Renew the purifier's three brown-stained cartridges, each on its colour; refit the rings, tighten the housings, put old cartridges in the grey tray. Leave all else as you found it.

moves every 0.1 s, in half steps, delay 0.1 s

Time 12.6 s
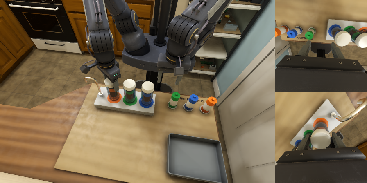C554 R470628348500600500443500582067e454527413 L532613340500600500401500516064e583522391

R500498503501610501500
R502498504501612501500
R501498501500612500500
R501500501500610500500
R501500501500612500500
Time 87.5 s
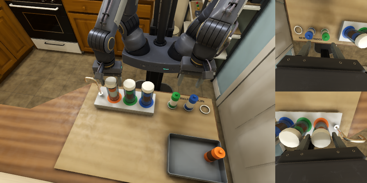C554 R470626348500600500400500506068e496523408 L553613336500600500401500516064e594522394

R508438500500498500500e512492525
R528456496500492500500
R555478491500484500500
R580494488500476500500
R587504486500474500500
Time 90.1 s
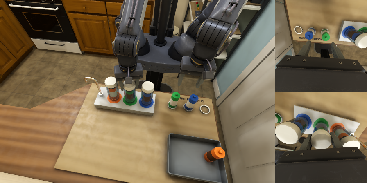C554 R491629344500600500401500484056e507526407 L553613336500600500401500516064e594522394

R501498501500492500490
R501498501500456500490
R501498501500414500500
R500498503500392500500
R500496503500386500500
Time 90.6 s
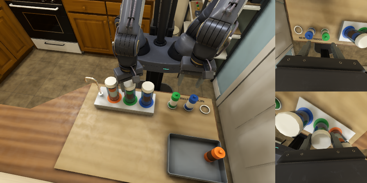C554 R491629344500600500415500448056e503525407 L553613336500600500401500516064e594522394

R500496503500386500500
R501496501500388500500
R501496501500388500500
R501496501500390500500
R501496501500388500500
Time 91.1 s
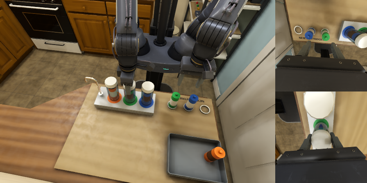C554 R490628344500600500499500400056e491523407 L553613336500600500401500516064e594522394

R501496501500390500500
R500496503500390500500
R500496503500390500500
R500496503500388500500
R500496503500388500500
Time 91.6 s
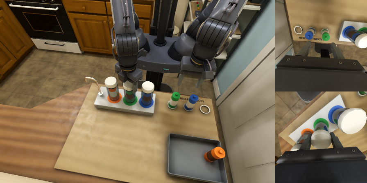C554 R490628344500600499583500445056e480523407 L553613336500600500401500516064e594522394

R500496503500390500500
R500496503501390501500
R500496503501390501500
R500496503501388501500
R500496503501390501500
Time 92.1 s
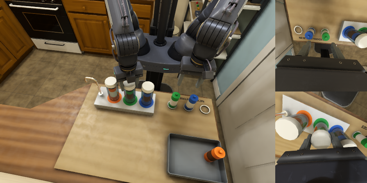C554 R491628344500600500592500540056e472525406 L553613336500600500401500516064e594522395

R500496503500390500500
R500496503500390500500
R500496503499386501500
R500496503499388501500
R500496503499390501500
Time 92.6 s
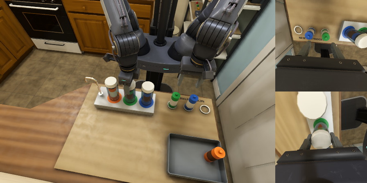C554 R491628344500600500516500599056e465526405 L553613336500600500401500516064e594522395

R500496503499390501500e484506496
R500496503499388501500
R501496501499386501500
R501496501499388501500
R501496501499388501500
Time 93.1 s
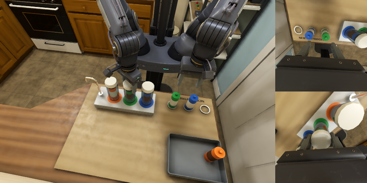C554 R491628344500600500427500568056e460529404 L553613336500600500401500516064e594521394

R501496501499388501500
R501496501500388500500
R501496501499396499500
R501496501499432499500
hold
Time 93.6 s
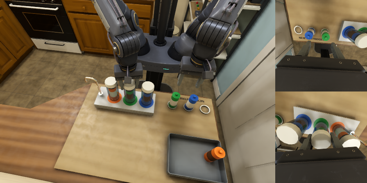C554 R490628344500600500402500480056e454532402 L553613336500600500401500516064e594521394

hold
R501496501
R501496501499500499510
hold
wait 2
R500498503500508500500
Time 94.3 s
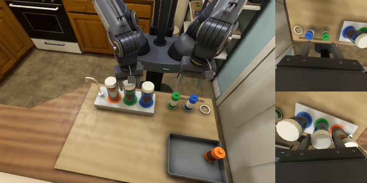C554 R491627344500600500403500475066e454532402 L553613336500600500401500516064e594521394

R499500501500544500500
R499500501500584500500
R500500503500606500500
R500498503500612500500
R500498503500610500500
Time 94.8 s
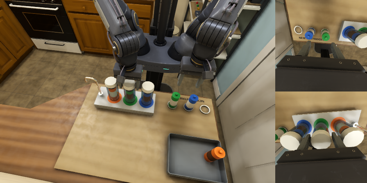C554 R490627344500600500403500525066e456530403 L553613336500600500401500516064e594521394

R501498501500612500500
R501500501500612500500
R500498503500610500500
R500498503500612500500
R501498501500610500500e530490503
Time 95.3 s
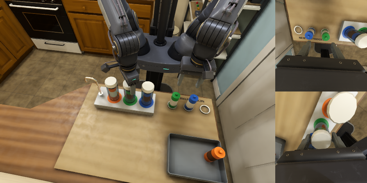C554 R490628344500600500468500595066e462528404 L553613336500600500401500516064e594521394

R501500501500612500500
R500500503500612500500
R500500503500612500500
R500498503500610500500
R501498501500610500500
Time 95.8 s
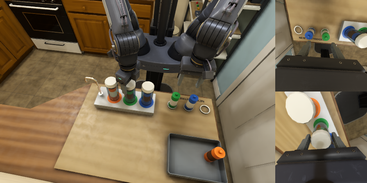C554 R491628344500600500562500578066e468525406 L553613336500600500401500516064e594522394

R500498503500610500500
R499498501500612500500
R499500501500610500500
R501500501500610500500
R501500501500612500500
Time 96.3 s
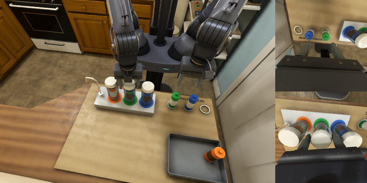C554 R490628344500600500600500491066e475524407 L553613336500600500401500516064e594522394

R501498501500612500500
R500498503500610500500
R500498503500610500500e541498503
R500500503500612500500
R501500501500610500500
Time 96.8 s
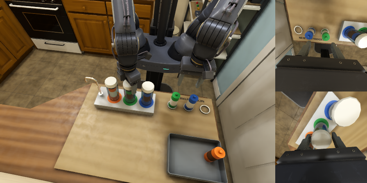C554 R491628344500600500547500411066e484523407 L553613336500600500401500516064e594522394

R499498501500614500500
R499498501499612501500
R500500503499612501500
R500500503500610500500
R500500503500608500500
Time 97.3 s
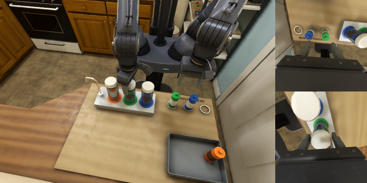C554 R491628344500600500450500413066e495523408 L553613336500600500401500516064e594522394

R500498500500610500500
R500500503500602500500
R500498503500566500500
hold
hold
